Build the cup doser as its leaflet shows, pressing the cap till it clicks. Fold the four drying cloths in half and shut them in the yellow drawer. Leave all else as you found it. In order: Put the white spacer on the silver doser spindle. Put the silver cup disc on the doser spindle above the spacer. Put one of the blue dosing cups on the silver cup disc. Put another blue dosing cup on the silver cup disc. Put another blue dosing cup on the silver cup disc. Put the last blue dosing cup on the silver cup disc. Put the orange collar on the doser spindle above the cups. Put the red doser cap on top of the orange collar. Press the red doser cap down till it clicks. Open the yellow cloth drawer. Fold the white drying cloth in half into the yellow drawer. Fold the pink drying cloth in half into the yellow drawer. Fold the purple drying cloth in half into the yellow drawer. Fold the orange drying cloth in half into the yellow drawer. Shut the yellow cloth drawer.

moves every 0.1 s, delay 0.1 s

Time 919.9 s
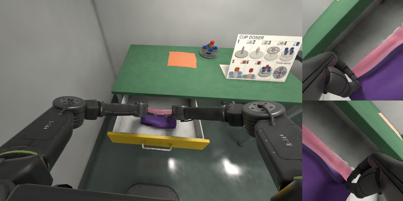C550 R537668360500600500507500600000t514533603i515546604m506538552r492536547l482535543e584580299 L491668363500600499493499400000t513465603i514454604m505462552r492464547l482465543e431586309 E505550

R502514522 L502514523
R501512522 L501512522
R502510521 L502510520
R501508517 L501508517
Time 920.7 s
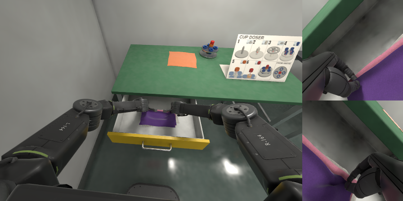C550 R538676373500600500507500600000t514533603i515546604m506538552r492536547l482535543e572585301 L492676376500600500493500400000t513465603i514454604m505462552r492464547l482465543e444590309 E505550

hold
R500499499
hold
Rt500508497i500491497m500500501l500500501 Lt500494497i501507497m500500501
Rt499496500i499504500m500499504r500500502l500500502 Lt500506501i500496501m500500503r500501502l500500501
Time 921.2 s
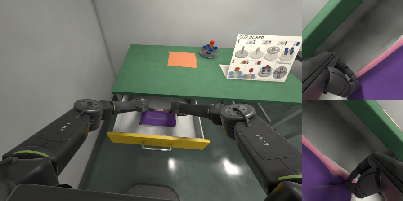C550 R538676373500600500507500600000t514533603i515546604m506538552r492536547l482535543e572586301 L492676376500600500493500400000t513465603i514454604m505462552r492464547l482465543e444590309 E505550

Rt499482501i498517501m500499507r500498507l501498506 Lt499520502i499483502m500501507r500501506l500501504
Rt500477501i499522501m500499508r500499505l500499504 Lt499524502i499478502m500501508r500501507l501502504
Rt500482501 Lr500501505l500501503
Rr500500502l500500501 Lm500500503
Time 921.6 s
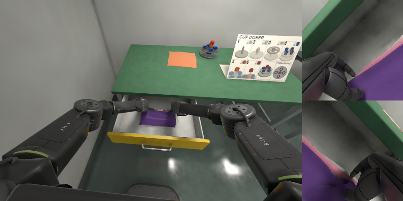C550 R538676373500600500507500600022t513516604i513564605m506536560r492534553l482534547e572586301 L492676376500600500493500400022t512484605i513436606m505464560r492466553l482466547e444590309 E505550

Rl500500501 Lr500500502l500500501
Rl500500501 Lm500500501l501501503
Rm500500501r500500501l500500501
Rl501499502 Ll500500501
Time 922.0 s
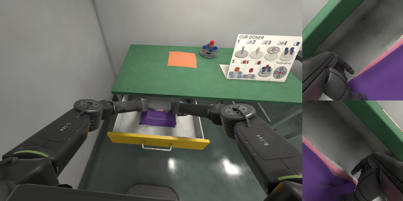C550 R538676373500600500507500600030t513510605i513568605m506536562r492534554l481534548e572586301 L492676376500600500493500400030t512490605i513431606m505464562r492466556l482467549e444590309 E505550

Ll500500501
hold
R500496498 L500496498
R500491497 L500491497
R500484496 L500483496
R499477495 L499476495
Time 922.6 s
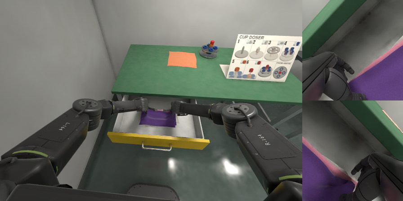C550 R538674373500600500507500600030t513510605i513568605m506536563r492534555l482533550e572585301 L492674376500600500493500400030t512490605i513431606m505464562r492466556l482467550e443590309 E505550

R499471493 L498469493
R497466491 L496464491e478478507
R497463490 L496461490e478476507
R496461491 L496459491e479475506
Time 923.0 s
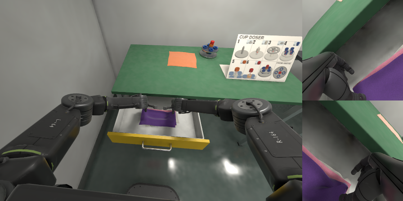C550 R537665371500600501507499600030t513510605i513568605m506536563r492534555l482533550e578579302 L491664374500600501493501400030t512490605i513431606m505464562r492466556l482467550e437585311 E505550

R496460494e513472503 L496457495e482476505
R497457497 L495454499e483475504
R497456500 L495455502e487475504
R497456503 L496458505e491477504
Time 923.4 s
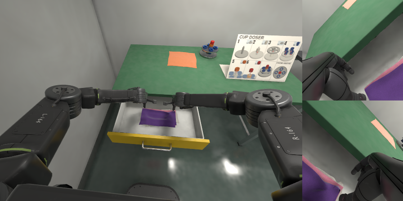C550 R536652370500600501507499600030t513510605i513568605m506536563r492534555l482533550e583570303 L490650373500600501493501400030t512490605i513431606m505464562r492466556l482467550e429577312 E505550

R497462506499500500500 L497466509
R498472508498501500500 L497476514498500500500
R498481514497501501500 L498484521497501500500
R499488523497502501500 L499490529496502500500
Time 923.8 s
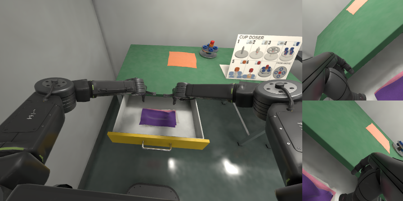C550 R535641372500600500507500600030t513510605i513568605m506536563r492534555l482533550e585563304 L489640376500600500493500400030t512490605i513431606m505464562r492466556l482467550e427570314 E505550

R500491531497502500500 L499493536497502501500
R500493536497502500500 L501495540497502500500
R500495534497502500500 L501496538498501500500
R500497529 L501497532498501500500
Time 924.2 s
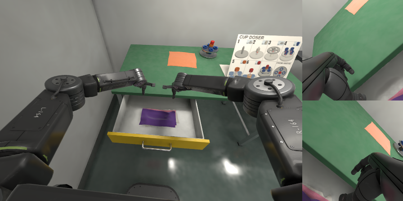C550 R535638381500600496509504599030t513510605i513568605m506536563r492534555l482533550e579562306 L488638387499600495491495401030t512490605i513431606m505464562r492466556l482467550e434569315 E505550

R500498520499501501500 L501498522
R500499511
R500499504500500500500
R500499500
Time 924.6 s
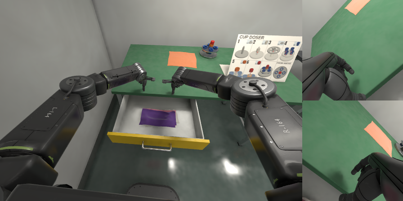C550 R535637389499600493510507599030t513510605i513568605m506536563r492534555l482533550e571564308 L489637396500600493490493401030t512490605i513431606m505464562r492466556l482467550e443570316 E505550

hold
hold
hold
B503498500
B509495500
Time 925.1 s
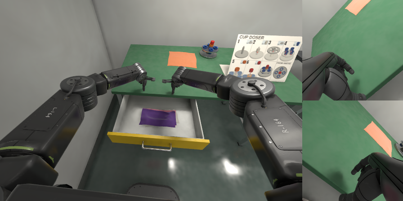C550 R535637389499600493510507599030t513510605i513568605m506536563r492534555l482533550e570565308 L489637396499600493490493401030t512490605i513431606m505464562r492466556l482467550e444571316 E505550

B517491501
B523487501
B529483501
B535480501
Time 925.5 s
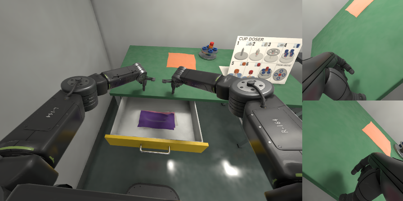C550 R535637390499600493510507599030t513510605i513568605m506536563r492534555l482533550e571565309 L489637397500600493490493401030t512490605i513431606m505464562r492466556l482467550e445571317 E505550

B540477501
B544475501
B547473501
B549472502
